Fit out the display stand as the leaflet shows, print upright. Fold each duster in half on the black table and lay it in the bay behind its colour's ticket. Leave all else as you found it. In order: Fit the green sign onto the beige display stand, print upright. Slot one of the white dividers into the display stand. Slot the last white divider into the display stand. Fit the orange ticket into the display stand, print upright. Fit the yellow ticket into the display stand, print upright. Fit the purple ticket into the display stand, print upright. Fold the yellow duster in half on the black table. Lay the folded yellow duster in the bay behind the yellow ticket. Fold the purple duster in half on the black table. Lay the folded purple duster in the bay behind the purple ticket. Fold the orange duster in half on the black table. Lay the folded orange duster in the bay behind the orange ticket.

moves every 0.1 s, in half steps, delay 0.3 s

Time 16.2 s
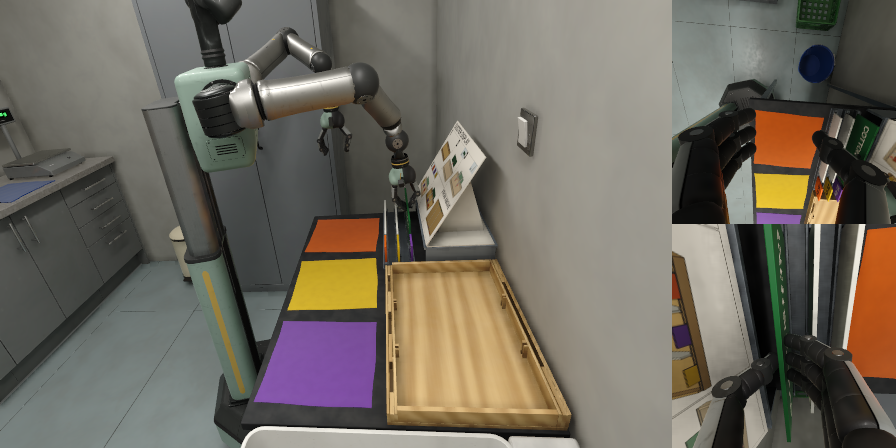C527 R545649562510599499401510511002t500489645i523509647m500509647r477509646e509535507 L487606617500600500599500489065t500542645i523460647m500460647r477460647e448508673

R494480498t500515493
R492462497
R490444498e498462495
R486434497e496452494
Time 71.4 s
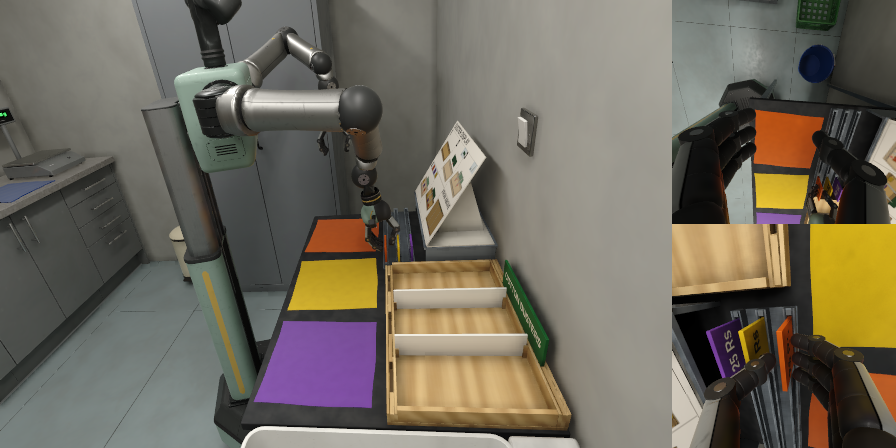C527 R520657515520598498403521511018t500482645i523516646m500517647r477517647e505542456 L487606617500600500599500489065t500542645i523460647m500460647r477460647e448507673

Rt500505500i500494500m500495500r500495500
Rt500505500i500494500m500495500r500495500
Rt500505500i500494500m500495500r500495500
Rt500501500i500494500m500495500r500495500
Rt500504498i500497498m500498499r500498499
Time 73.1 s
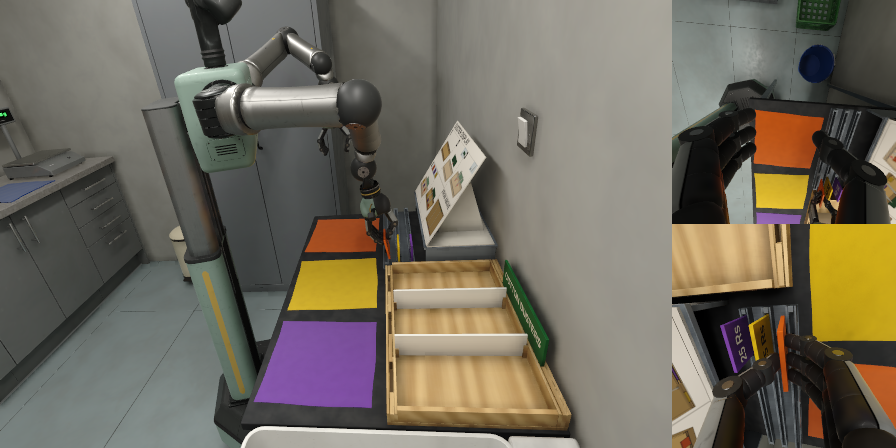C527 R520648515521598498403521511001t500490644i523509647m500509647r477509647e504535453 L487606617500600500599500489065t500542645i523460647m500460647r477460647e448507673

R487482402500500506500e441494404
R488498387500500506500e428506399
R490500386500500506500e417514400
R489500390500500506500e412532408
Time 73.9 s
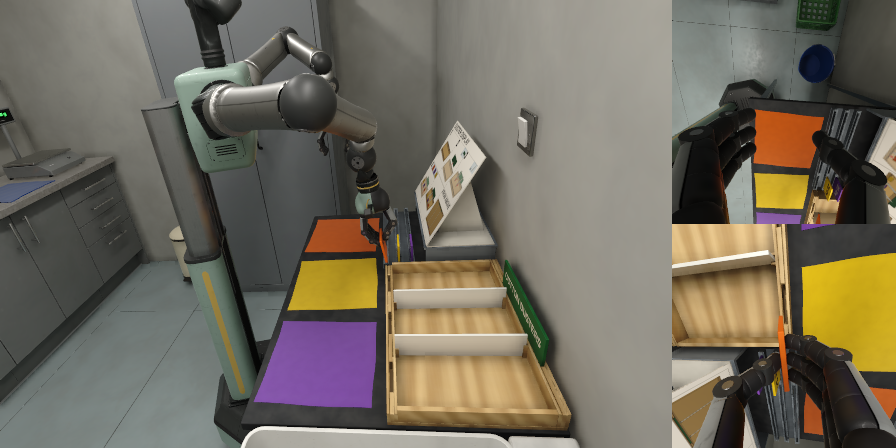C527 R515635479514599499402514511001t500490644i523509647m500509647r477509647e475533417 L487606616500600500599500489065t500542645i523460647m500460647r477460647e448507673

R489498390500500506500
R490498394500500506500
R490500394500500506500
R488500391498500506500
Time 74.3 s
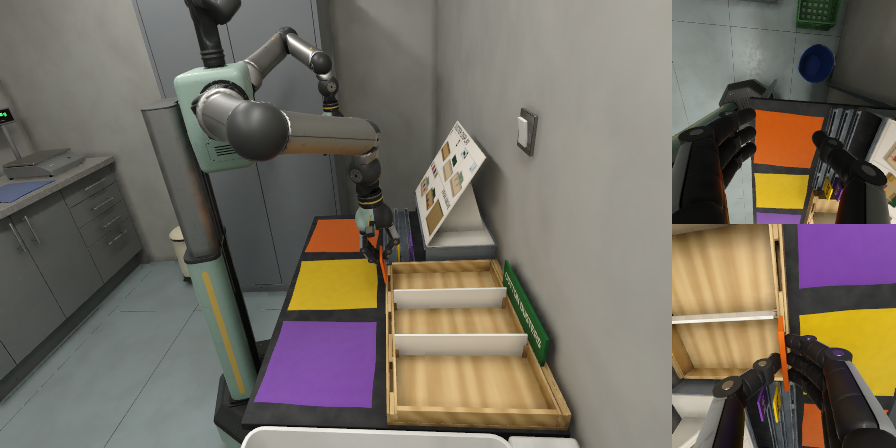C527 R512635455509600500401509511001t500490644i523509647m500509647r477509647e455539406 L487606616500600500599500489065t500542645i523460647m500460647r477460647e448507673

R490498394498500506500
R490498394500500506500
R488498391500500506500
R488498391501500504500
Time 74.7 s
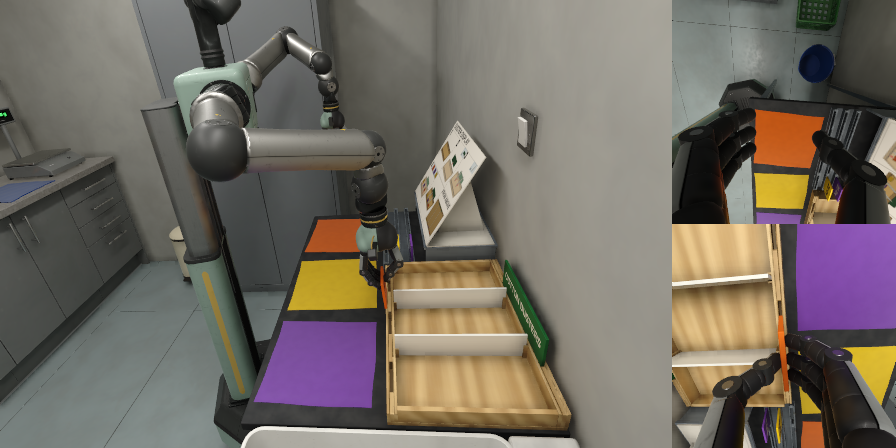C527 R510635432504600500401504511001t500490644i523509647m500509647r477509647e443542403 L487606616500600500599500489065t500542645i523460647m500460647r477460647e448507673

R490502394499500504500
R492524406498500506500
R498544425499500504500
R500550453
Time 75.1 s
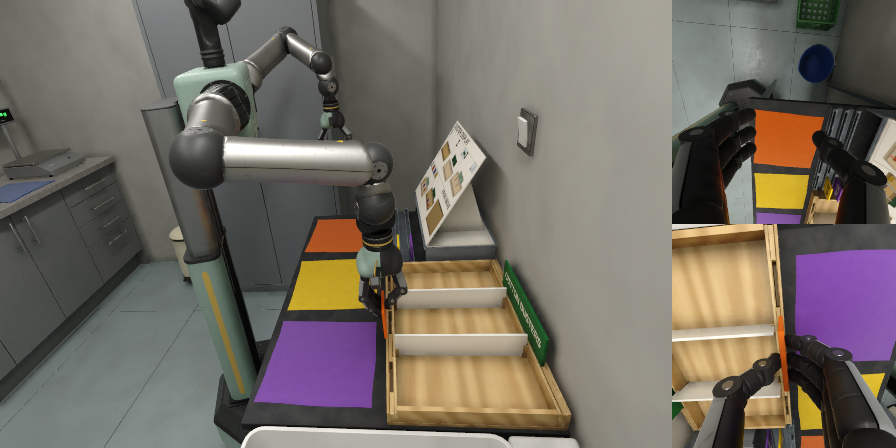C527 R508635408500600501401500511001t500490644i523509647m500509647r477509647e438543402 L487606616500600500599500489065t500542645i523460647m500460647r477460647e448507673

R500544477
R499528491
R499514497
hold
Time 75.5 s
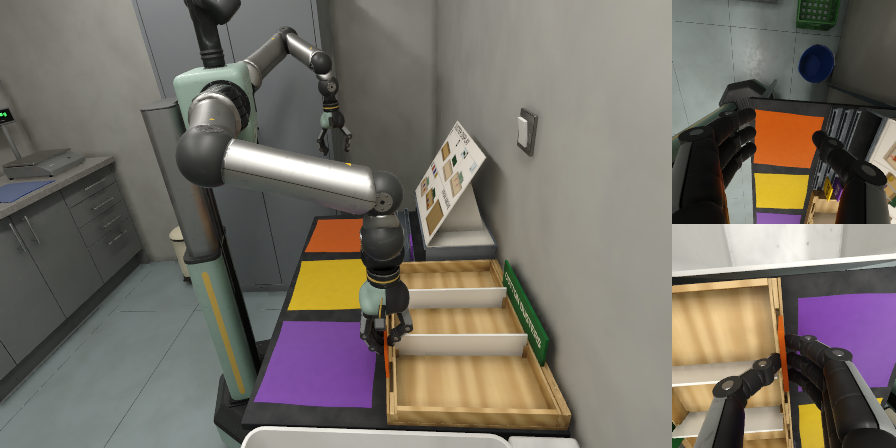C527 R508645394497600501401497511001t500490644i523509647m500509647r477509647e444543403 L487606616500600500599500489065t500542645i523460647m500460647r477460647e448507673

R497500501
hold
hold
hold
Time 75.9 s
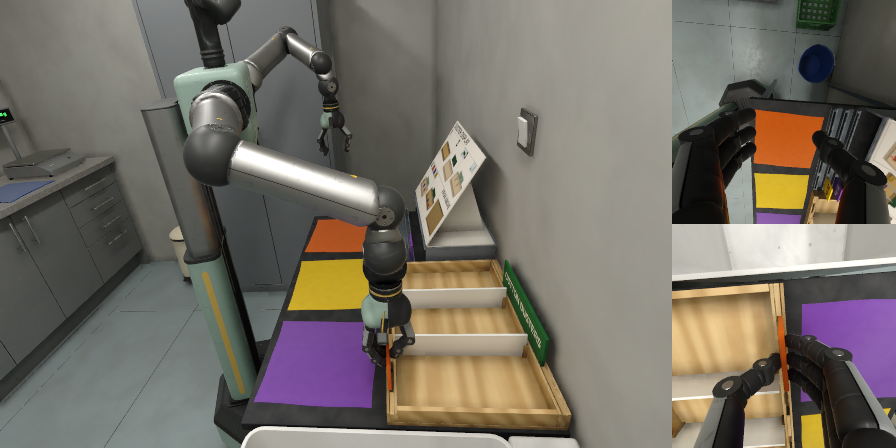C527 R508648393497600501401497511001t500490644i523509647m500509647r477509647e444543403 L487606616500600500599500489065t500542645i523460647m500460647r477460647e448507673

hold
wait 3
R496496505
hold
hold
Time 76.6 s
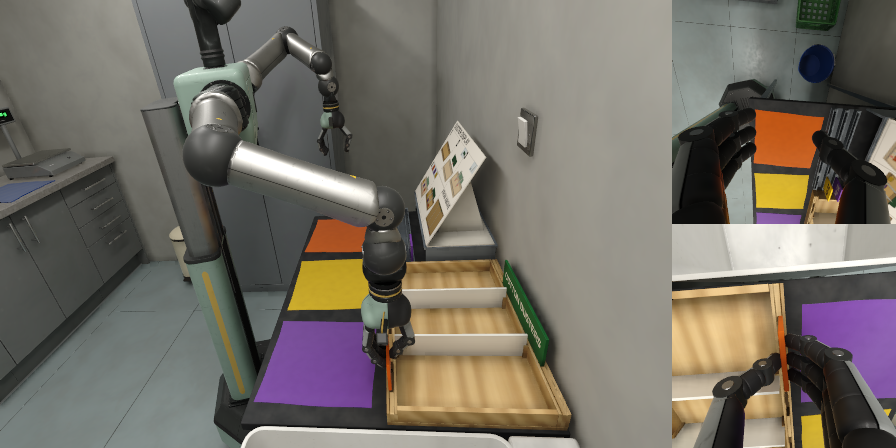C527 R508648393498600501401497511001t500490644i523509647m500509647r477509647e444543403 L487606616500600500599500489065t500542645i523460647m500460647r477460647e448507673

Rt500512495m500490496r500490495
hold
R499496502
R502496505499500502500
R504498506501502504500
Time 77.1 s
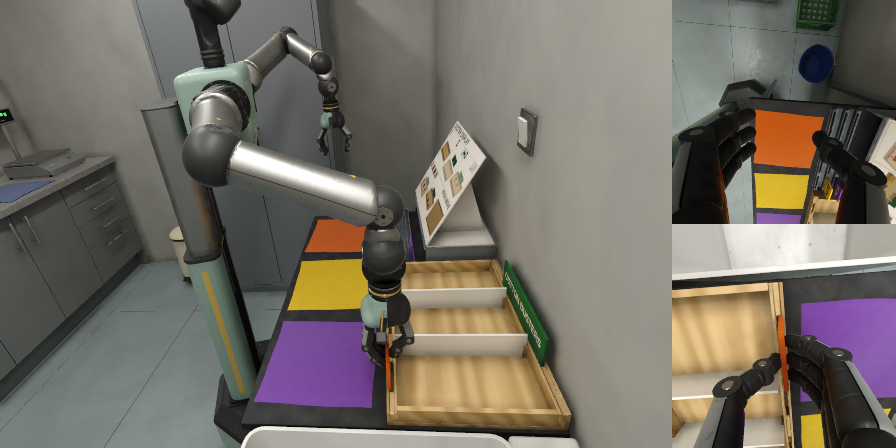C527 R508648393498600501401497511001t500490644i523509647m500509647r477509646e444543403 L487606616500600500599500489065t500542645i523460647m500460647r477460647e448507673

R504500506
R501502503
R497506501
R497510501
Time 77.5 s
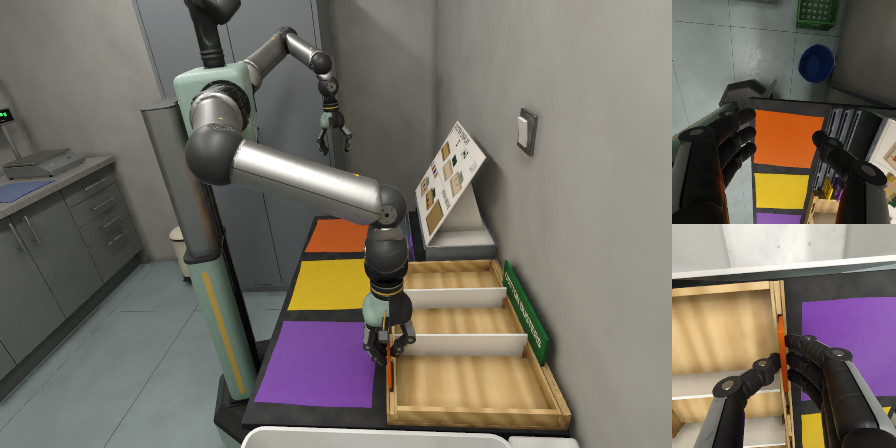C527 R509648393496600501401496512001t500490644i523509647m500509647r477508646e447543404 L487606616500600500599500489065t500542645i523460647m500460647r477460647e448507673

R497512501
R497516501
R497518501
R497518503
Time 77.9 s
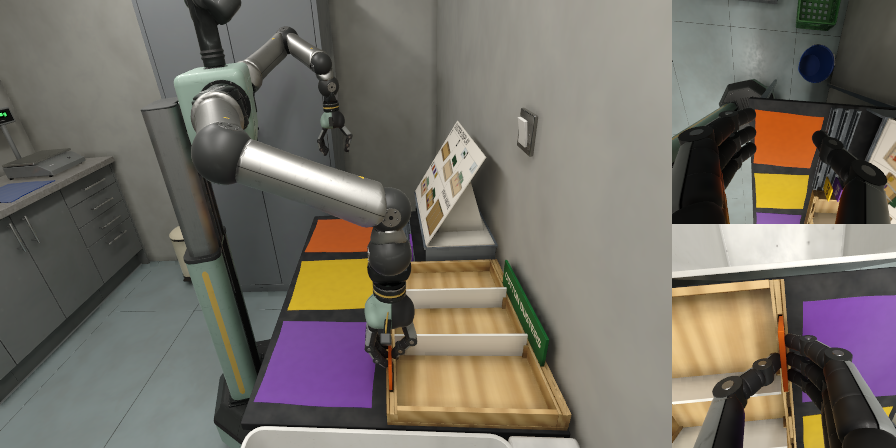C527 R509650394495600501401495512001t500490644i523509647m500509647r477508646e448543404 L487606616500600500599500489065t500542645i523460647m500460647r477460647e448507673

R499516504
R497514501
R497508501
hold
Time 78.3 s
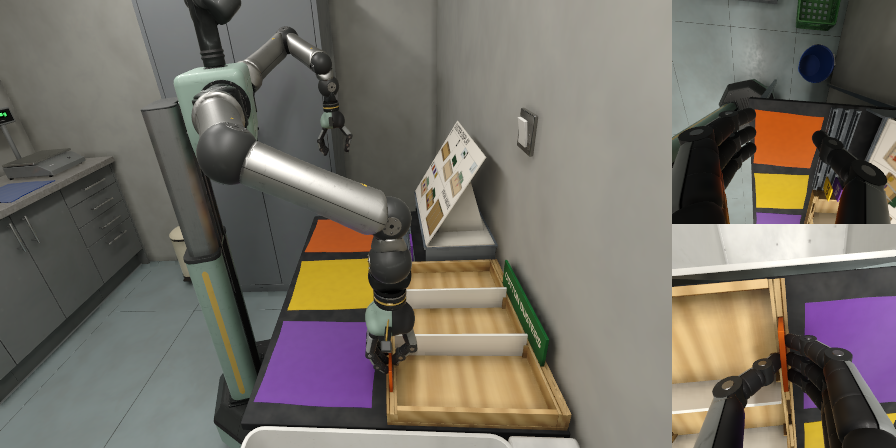C527 R509655394495600501401495512001t500490644i523509647m500509647r477508646e450543405 L487606616500600500599500489065t500542645i523460647m500460647r477460647e448507673

hold
Rt500509496i500493497m500493496r500493496
Rt500503499i500498499m500497499r500497499
Rt500499500i500501500m500501500r500501500
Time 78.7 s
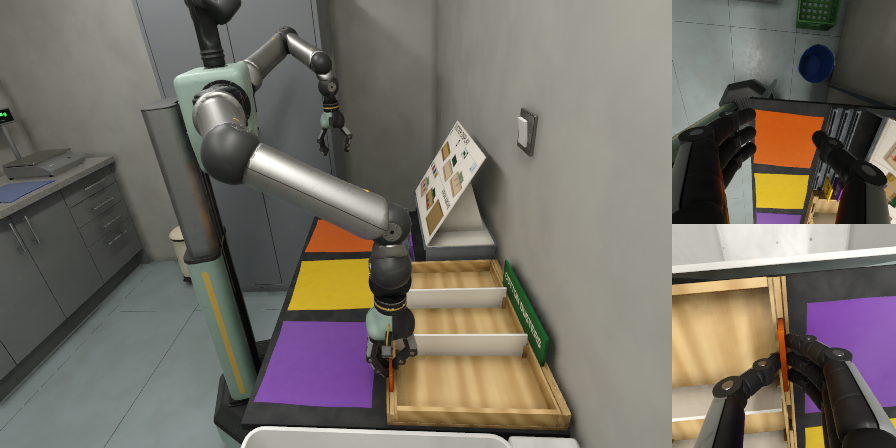C527 R509656394495600501401495512001t500490644i523509647m500509647r477508646e451544405 L487606616500600500599500489065t500542645i523460647m500460647r477460647e448507673

hold
Rt500499500i500501500m500501500
Rt500499500r500501500
Rt500497500i500503500m500503500r500503500
Rt500493500i500506500m500506500r500506500
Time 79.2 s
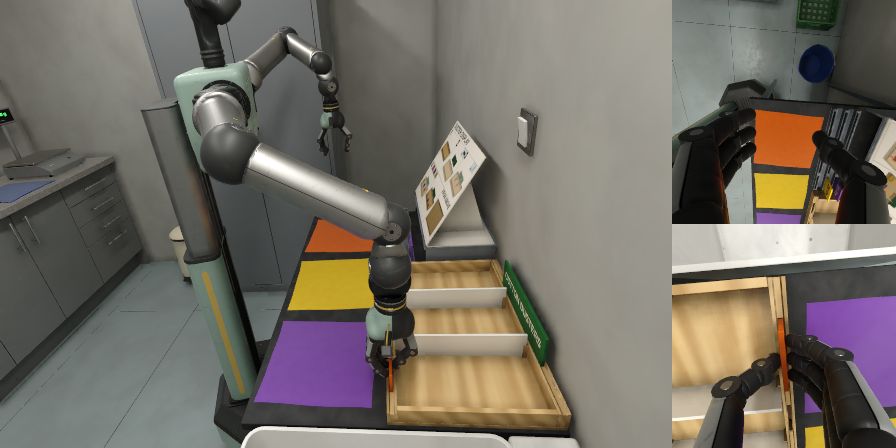C527 R509656394495600501401495512005t500488645i523510647m500510647r477510647e451544405 L487606616500600500599500489065t500542645i523460647m500460647r477460647e448507673

Rt500494500
Rt500496500
hold
hold
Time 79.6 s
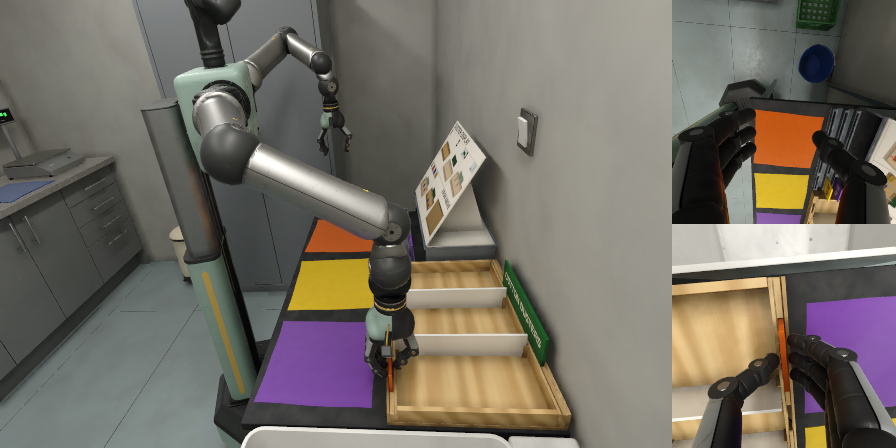C527 R509657394495600501401495512014t500483645i523515647m500515647r477515647e451544405 L487606616500600500599500489065t500542645i523460647m500460647r477460647e448507673

R497494501
R497480501
R497462503
R497442508
R498434516
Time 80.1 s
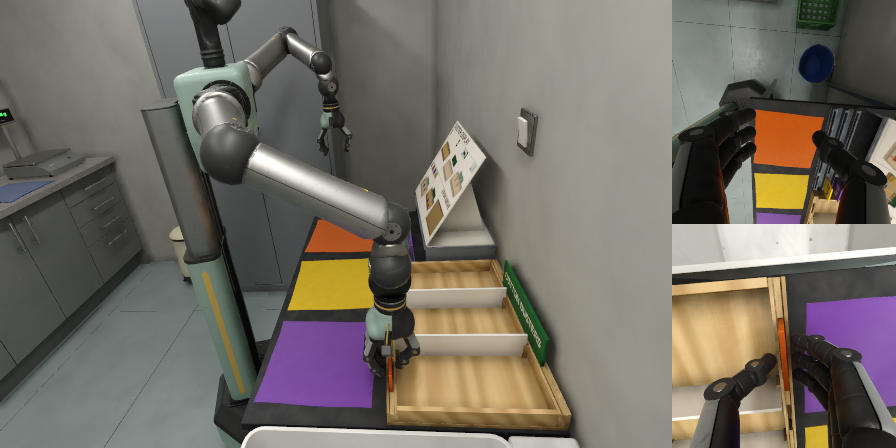C527 R509655393495600501401495512017t500482645i523516647m500516647r477516647e450543405 L487606616500600500599500489065t500542645i523460647m500460647r477460647e448507673

R504444548501500498500
R509460580
R511480598499500497500
R514494603498500495500
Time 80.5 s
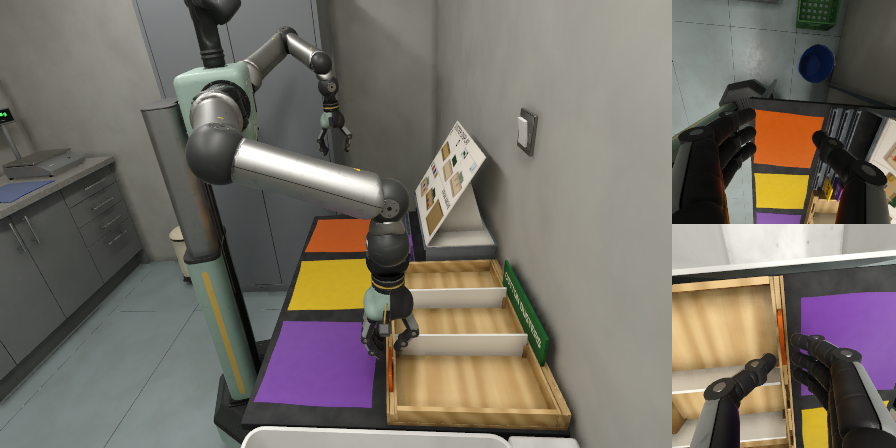C527 R509643398497600501401496512017t500482645i523517647m500516647r477516647e444542403 L487606616500600500599500489065t500542645i523460647m500460647r477460647e448507673

R512502602500500494500
R513502605501500492500
R512502602500500494500
R512500602500500494500e546492513
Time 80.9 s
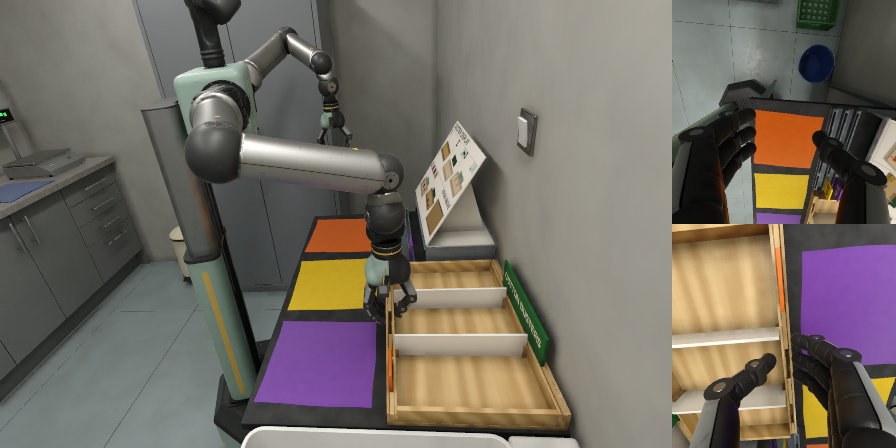C527 R512641417499600500401499512017t500482645i523517647m500516647r477516647e445542403 L487606616500600500599500489065t500542645i523460647m500460647r477460647e448507673

R511500604500500494500e553490517
R514500603499500491500e558490521
R513502605499498491500e566494528
R514500603500498494500e570492536
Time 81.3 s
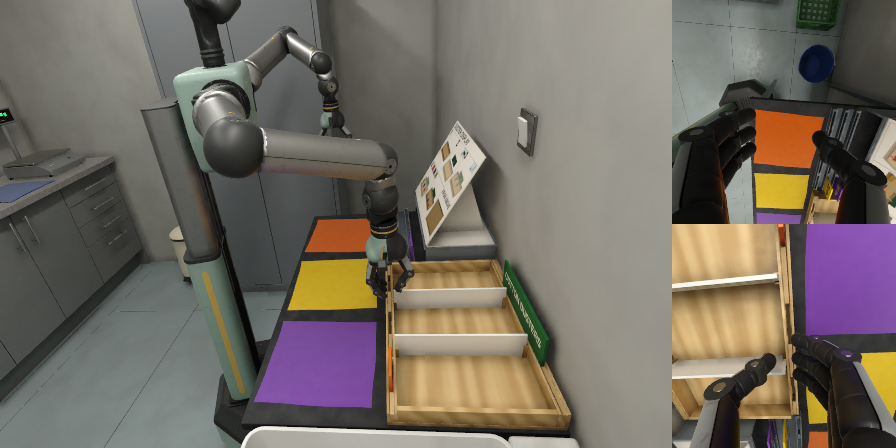C527 R516642442505600500401505512017t500482645i523517647m500516647r477516647e455541406 L487606616500600500599500489065t500542645i523460647m500460647r477460647e448507673

R510502602500500494500e574494542
R512502602500500494500
R512502602500500494500
R512500600500500494500
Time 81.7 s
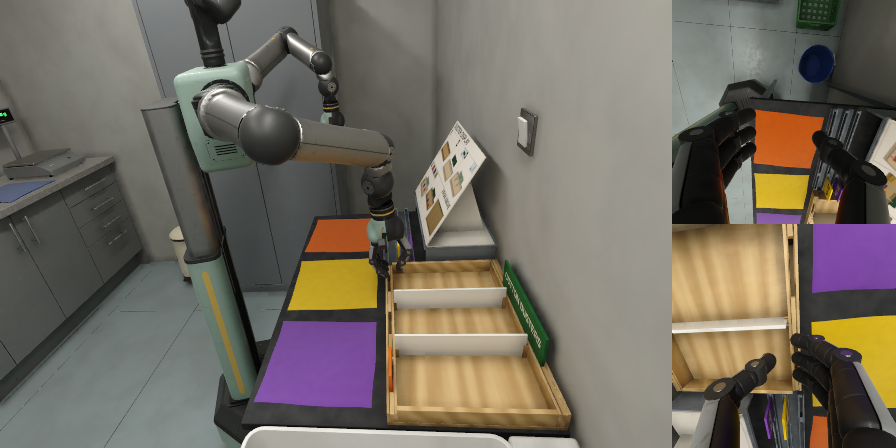C527 R520643464511599499401511511017t500482645i523517647m500516647r477516647e470539414 L487606616500600500599500489065t500542645i523460647m500460647r477460647e448507673

R512500602499500491500
R512502602499500491500e574502578
R511502598500500494500e571500579
R511500587500500494500e558500574
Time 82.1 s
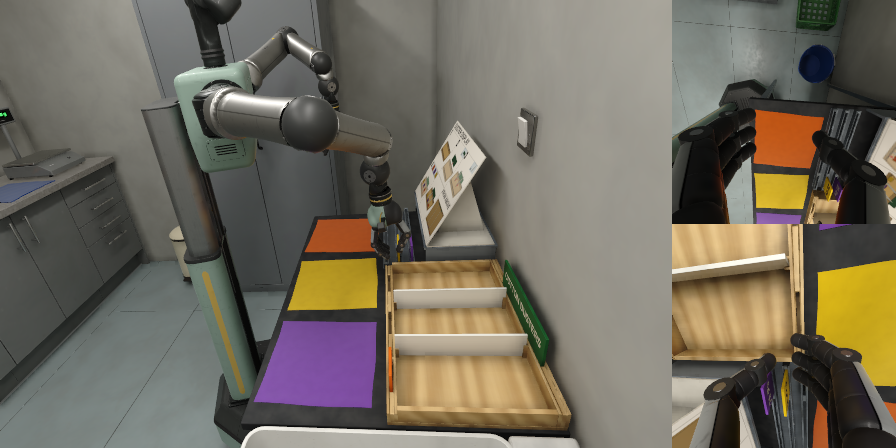C527 R523643486516599498402516511017t500482645i523517647m500516647r477516647e486539427 L487606616500600500599500489065t500542645i523460647m500460647r477460647e448507673

R508500567
R504500542
R501498520501500498500
R498498506
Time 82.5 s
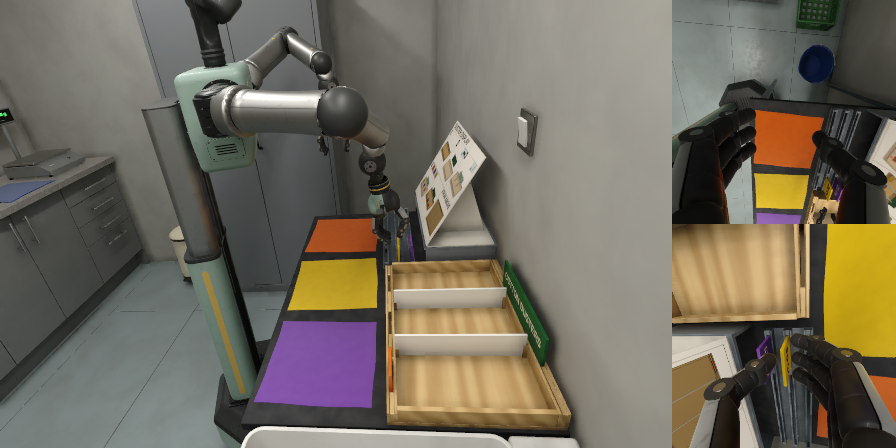C527 R526644505520598497403520511017t500482645i523517647m500516647r477516647e498539442 L487606617500600500599500489065t500542645i523460647m500460647r477460647e448507673

hold
hold
hold
hold
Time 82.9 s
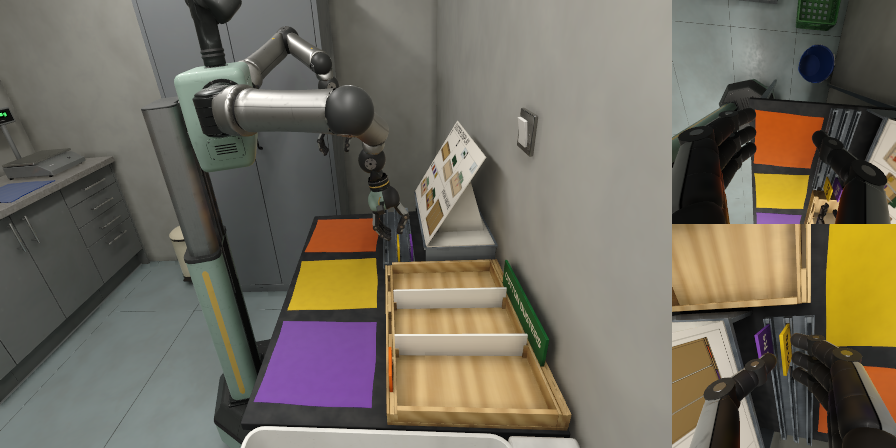C527 R526644508521598498403521511017t500482645i523517647m500516647r477516647e500540445 L487606616500600500599500489065t500542645i523460647m500460647r477460647e448507673

R499498497
R499500496
hold
hold
hold
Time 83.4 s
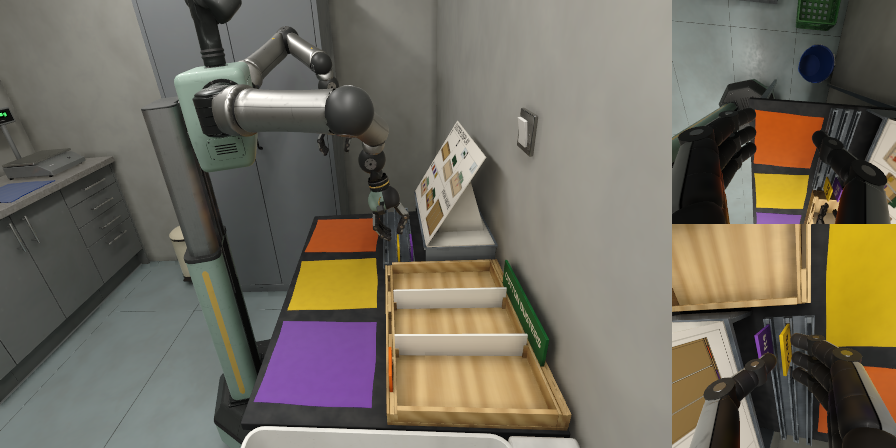C527 R526644507521598498403521511017t500482645i523517647m500516647r477516647e500540445 L487606617500600500599500489065t500542645i523460647m500460647r477460647e448507673

R501512515
R506526530
R511538529
R511544521
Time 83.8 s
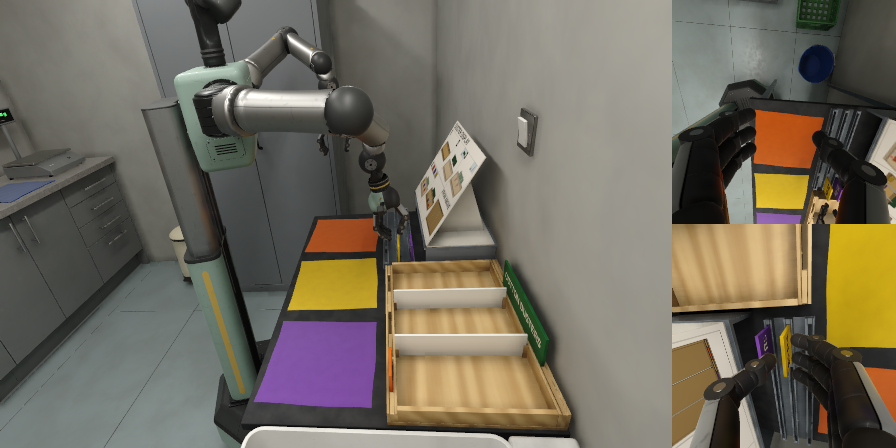C527 R527645508520598498403521511017t500482645i523517647m500516647r477516647e500541446 L487606616500600500599500489065t500542645i523460647m500460647r477460647e448507673

R509544510
R506536502
R503518499
hold
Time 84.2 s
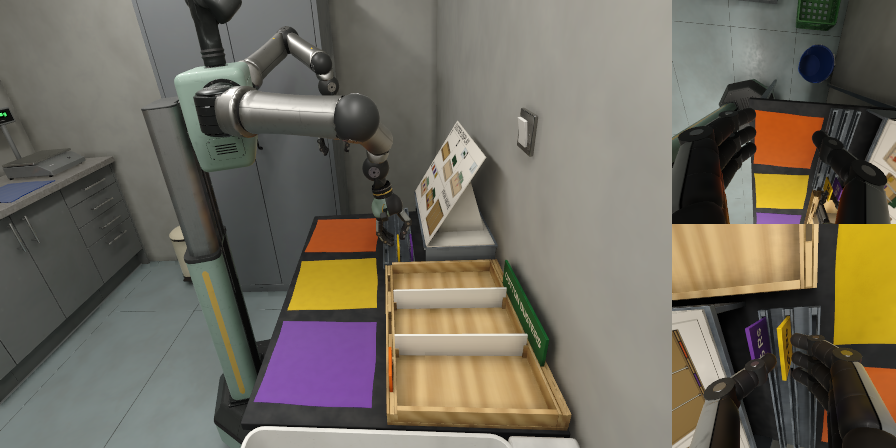C527 R529655513520598497403520511017t500482645i523517647m500516647r477516647e503546452 L487606617500600500599500489065t500542645i523460647m500460647r477460647e448507673

R498498499
hold
Rt500501500i500497499m500497500r500498500
Rt500505500i500494499m500494500r500495500
Rr500495500
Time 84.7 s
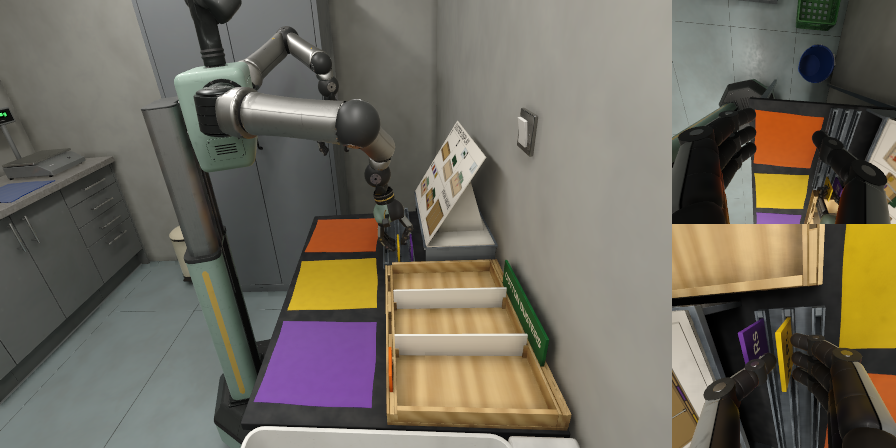C527 R530657513521598498403521511017t500482645i523517647m500516647r477516647e503548452 L487606617500600500599500489065t500542645i523460647m500460647r477460647e448507673

Ri500495500m500494500r500495500
Rt500505500i500496500m500494500r500495500
Ri500496500m500494500r500495500
Rt500499500i500495500m500499499r500494500
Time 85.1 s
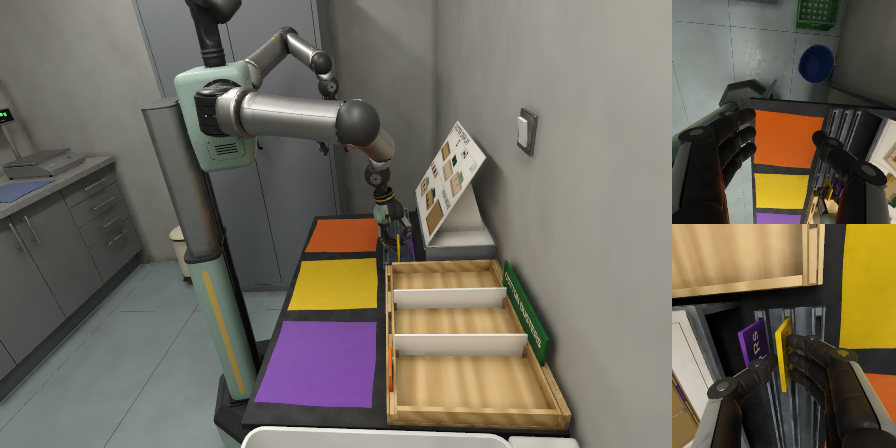C527 R530657513521598498403521511007t500486645i523511646m500511647r477512647e503548452 L487606617500600500599500489065t500542645i523460647m500460647r477460647e448507673

Rt500501500i500499500m500497499r500499500
Rt500508497i500498499m500495498r500497498
Rt500515493i500496497m500492497r500495497
Rt500518491i500493496m500491496r500493496
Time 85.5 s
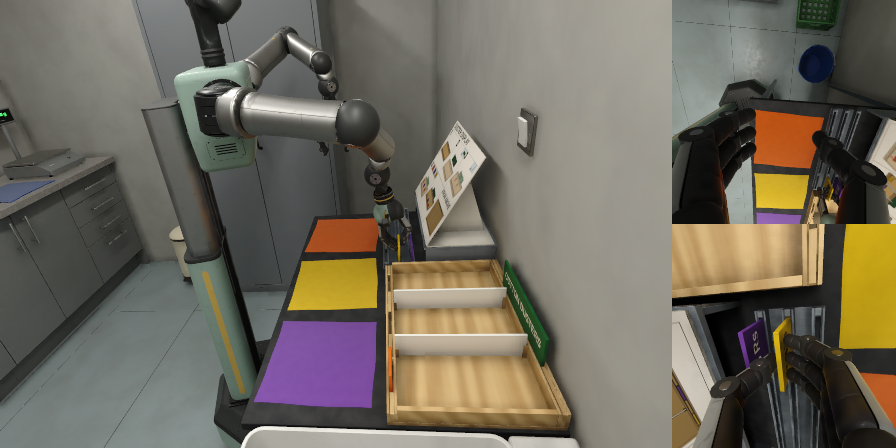C527 R530657513520598498403521511005t500485646i523508647m500508647r477508647e503548452 L487606617500600500599500489065t500542645i523460647m500460647r477460647e448507673

Rt500516492r500492496
R498496499m500490496
R498482499
R498464499r500492497
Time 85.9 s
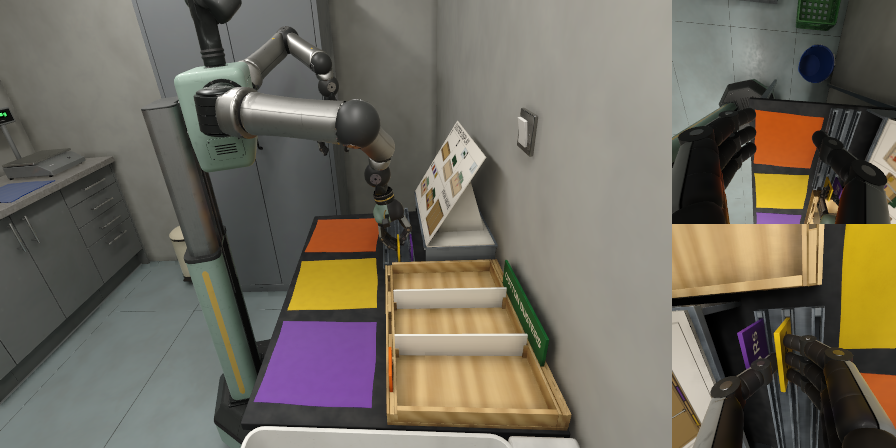C527 R530657513520598498403520511002t500488644i523508646m500508647r477508646e503548452 L487606617500600500599500489065t500542645i523460647m500460647r477460647e448507673

R496450499
R492440499e499462496
R485426495
R479418482499498504500
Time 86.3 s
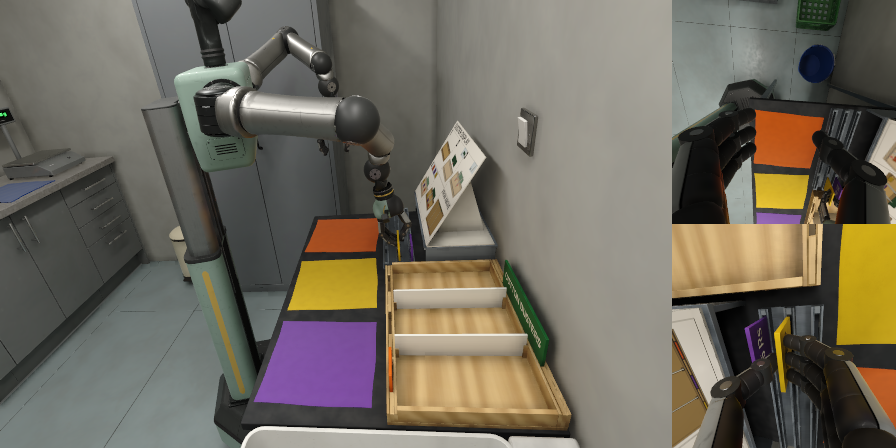C527 R530651513521598498403521511001t500489644i523508646m500508647r477508647e503545451 L487606617500600500599500489065t500542645i523460647m500460647r477460647e448507673

R473440452500498511500
R470468423501500515500
R468490405502500518500
R470498402502500518500
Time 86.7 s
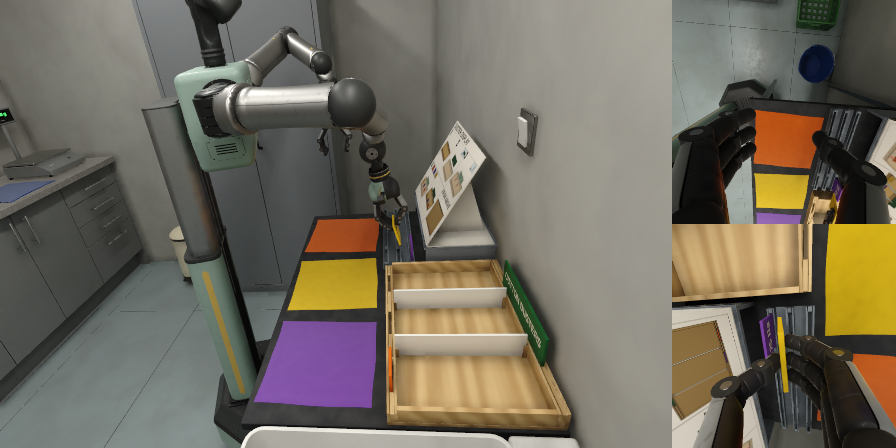C527 R526636509518598498402518510001t500490644i523508646m500508647r477508647e499535444 L487606617500600500599500489065t500542645i523460647m500460647r477460647e448507673

R469502404502500518500
R471508411501500515500t500513494i500492497r500491496e446504444
R479528424500500513500e461506460
R487546442499500508500
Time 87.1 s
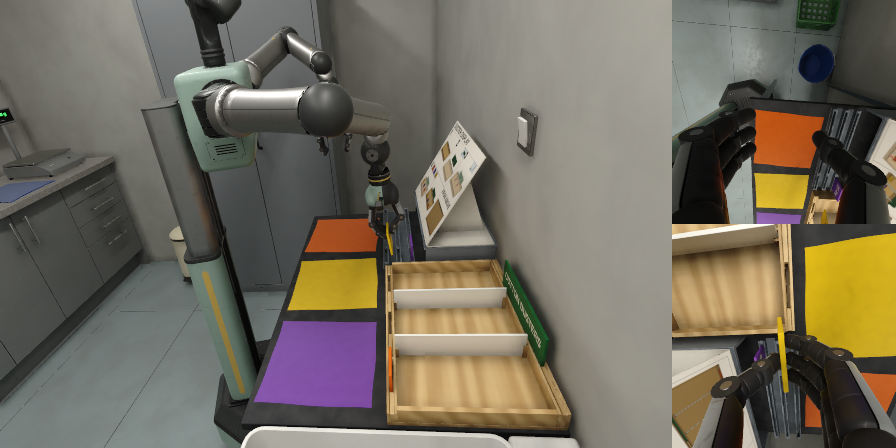C527 R519635488505600500401505511001t500490644i523508646m500508647r477508647e486536427 L487606616500600500599500489065t500542645i523460647m500460647r477460647e448507673

R496550464
R501540481499500502500
R501524492
R499512497
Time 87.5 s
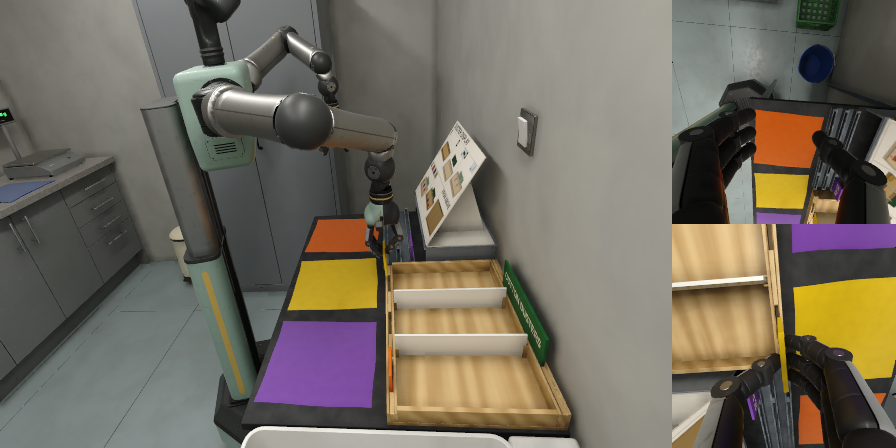C527 R516643475498600500401498511001t500489644i523508646m500508647r477508647e480539421 L487606616500600500599500489065t500542645i523460647m500460647r477460647e448507673

hold
hold
hold
hold
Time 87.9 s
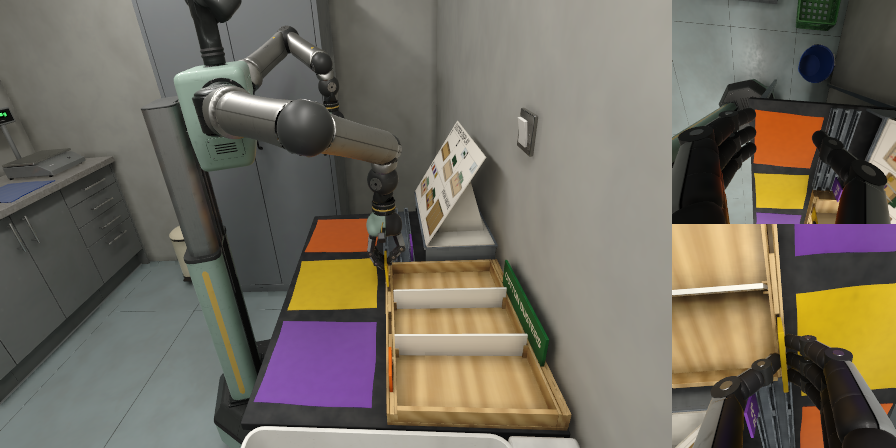C527 R516647473497600500401497510001t500489644i523508646m500508647r477508647e480540421 L487606616500600500599500489065t500542645i523460647m500460647r477460647e448507673

hold
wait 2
R503504499502500505500
R507508498502500511500
R506506500
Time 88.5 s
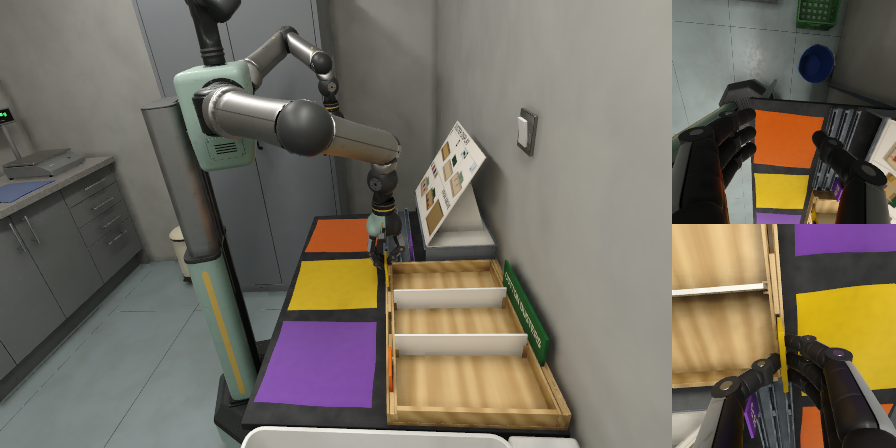C527 R516647474497600500401497511001t500489644i523508646m500508647r477508647e480540421 L487606616500600500599500489065t500542645i523460647m500460647r477460647e448507673

R504504501
R498506499
R496510501
R496514501t500512495i500491496m500489495
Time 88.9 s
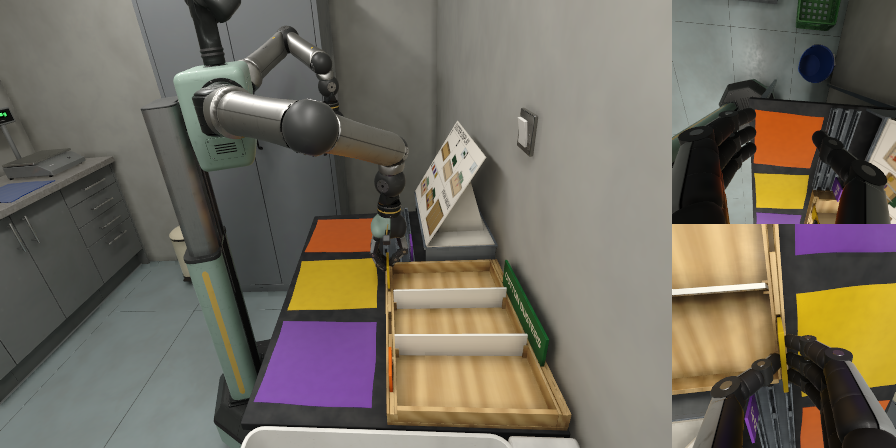C527 R518649473492600501401492511001t500489644i523508646m500508647r477508647e482541423 L487606616500600500599500489065t500542645i523460647m500460647r477460647e448507673

R498518499
R500520500
R499520502
R497516501
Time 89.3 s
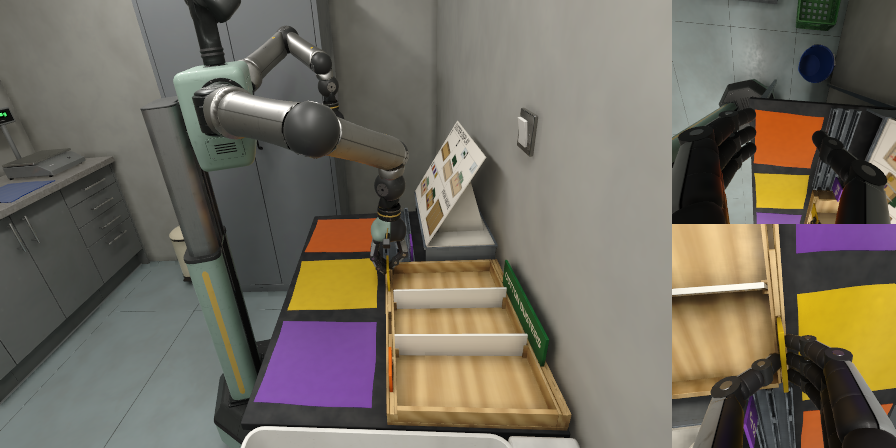C527 R517652473492600501401492510001t500489644i523508646m500508647r477508647e483542424 L487606616500600500599500489065t500542645i523460647m500460647r477460647e448507673

R498514499
R498508499
hold
hold
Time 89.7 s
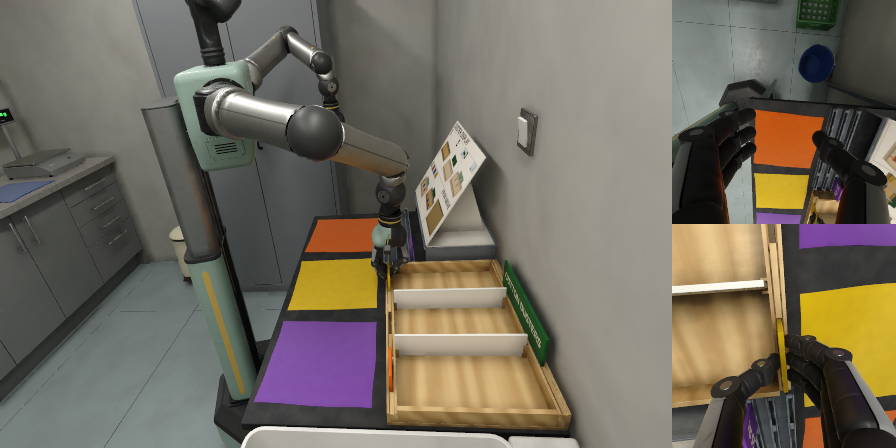C527 R518656473492600501401492510001t500489644i523508646m500508647r477508647e484544425 L487606616500600500599500489065t500542645i523460647m500460647r477460647e448507673

Rt500506498i500496498m500495498r500495498
Rt500501500i500499500m500499500r500499500
Rt500499500i500501500m500501500r500501500
hold
Rt500499499i500501499m500501499r500501499
Rt500499500i500501500r500501500
R497500501t500495500i500505500m500505500r500505500
Rt500492500i500506500m500508500r500507500
Rt500494501m500506500
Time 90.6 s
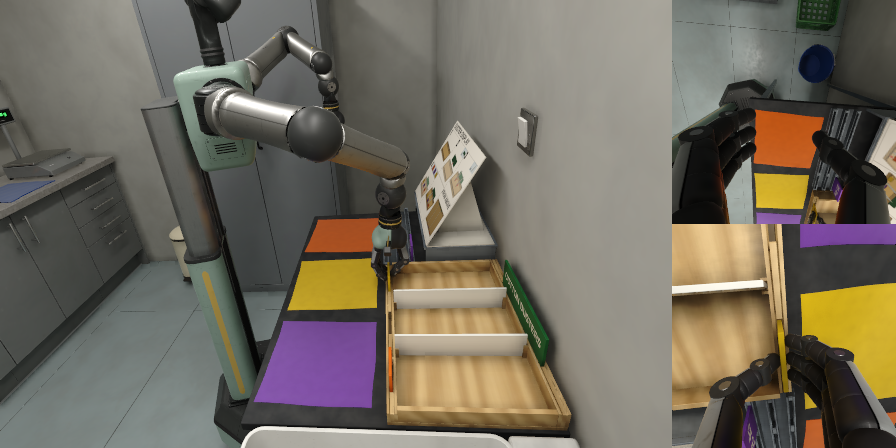C527 R518657473492600501401492510005t500487644i523510646m500510647r477510647e484544425 L487606616500600500599500489065t500542645i523460647m500460647r477460647e448507673

R498498499t500497501i500503500
R498488499t500500501
R498470499
R498448506t500501500
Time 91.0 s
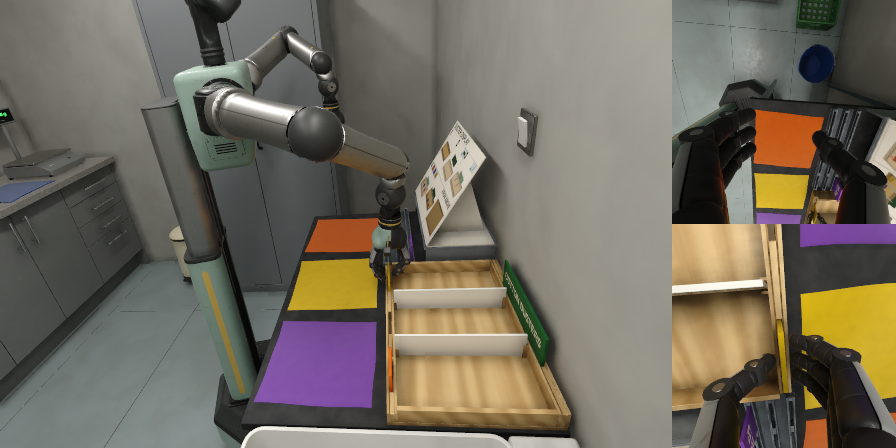C527 R518657473492600501401492510018t500481645i523515646m500516647r477516647e484544425 L487606616500600500599500489065t500542645i523460647m500460647r477460647e448507673

R497432514e499470497 Le501500498
R505436538499500496500e514472509
R520460569498502487500e533484531
R532484588497502478500e548494549
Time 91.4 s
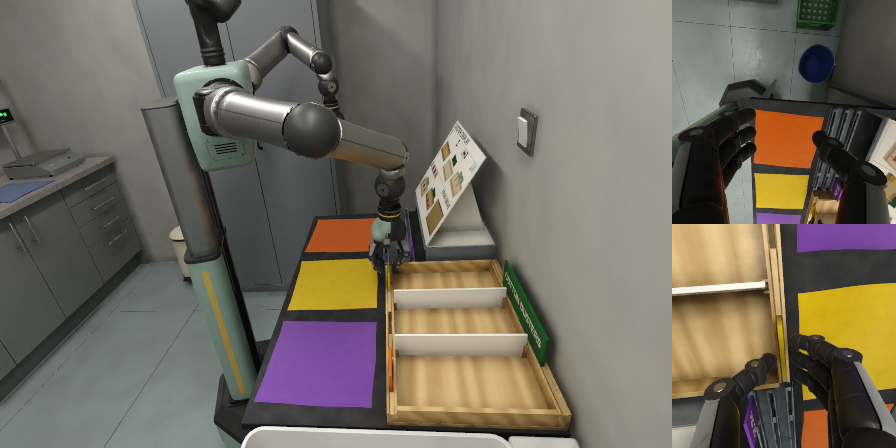C527 R518647474493600501401493510018t500481645i523516646m500516647r477517647e482540423 L487606616500600500599500489065t500542645i523460647m500460647r477460647e448507673

R540500589496500469500
R544508584496500464500
R543508580496500464500
R534504565498500470500
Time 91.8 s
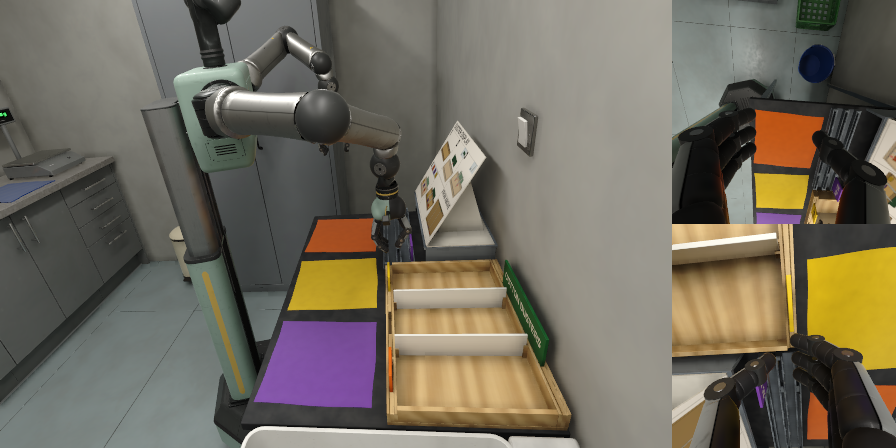C527 R525642491508600499401509511018t500481645i523516646m500516647r477517647e491538432 L487606616500600500599500489065t500542645i523460647m500460647r477460647e448507673

R524502545500500477500
R514502526499500485500
hold
R499500502
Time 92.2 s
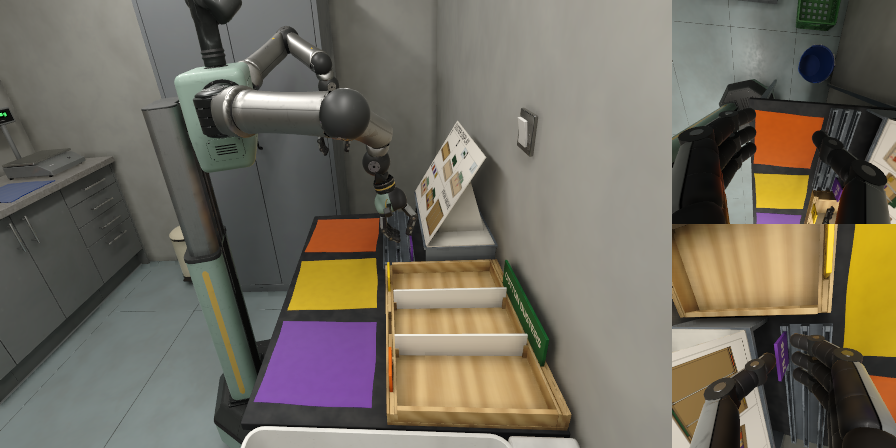C527 R534644505530595497405530511018t500481645i523516646m500516647r477517647e499541443 L487606617500600500599500489065t500542645i523460647m500460647r477460647e448507673

hold
R498498499
R501502504
R503510514
R509522522
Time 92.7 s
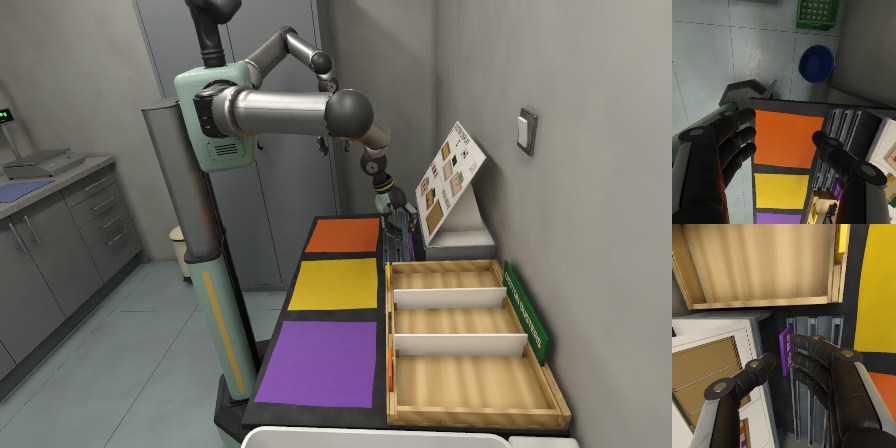C527 R534644506533594497406533511018t500481645i523516646m500516647r477517647e500541444 L487606616500600500599500489065t500542645i523460647m500460647r477460647e448507673

R513532528
R513538524
R512536513e511514528
R511534504500500500500e507516522
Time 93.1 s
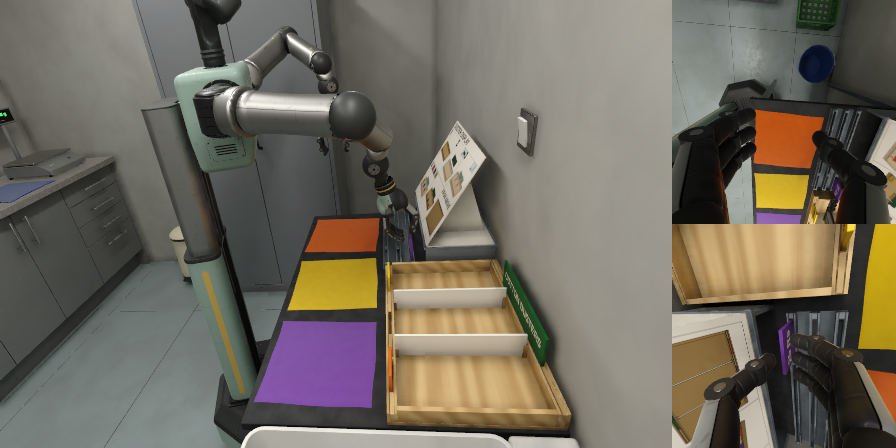C527 R537649511532595497406533511018t500481645i523516646m500516647r477517647e502544449 L487606617500600500599500489065t500542645i523460647m500460647r477460647e448507673

R509526499
R503518497
hold
hold
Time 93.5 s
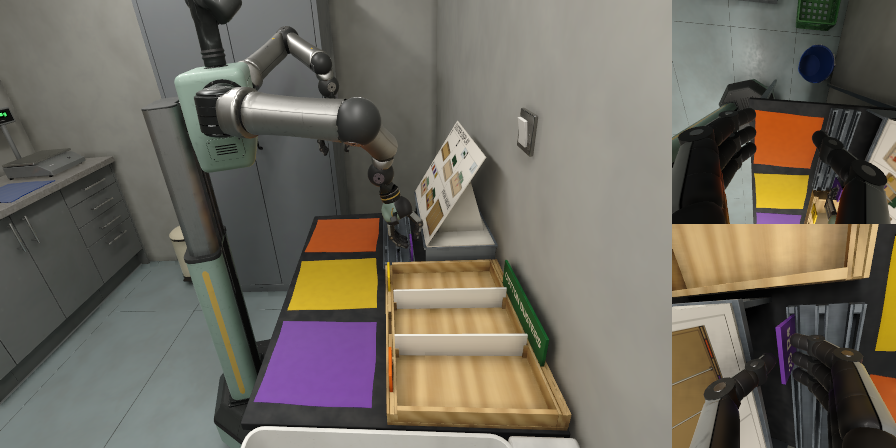C527 R540657513532595496406532511018t500481645i523516646m500516647r477517647e504548453 L487606617500600500599500489065t500542645i523460647m500460647r477460647e448507673

hold
Rt500504500i500497500m500496500r500496500
Rt500505500i500496500m500494500r500495500
Rt500505500i500496500r500495500
Rt500505500i500496500m500494500r500495500
